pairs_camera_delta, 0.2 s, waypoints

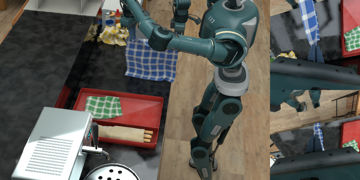R 210 -238 1948, -2 74 67, -15 66 -74, 3. L -10 -265 1970, 9 75 65, -58 57 -58, 2. Base. Camera 1359, 1 -74 -67

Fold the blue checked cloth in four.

R: position x=+2 y=+1 z=+16 grip=+1 | L: position x=+1 y=+0 z=+16 rotation rx=+0.1 ry=-0.1 rz=+0.0 grip=+1 | base forward=+0 left=+0 turn_left=+0.0
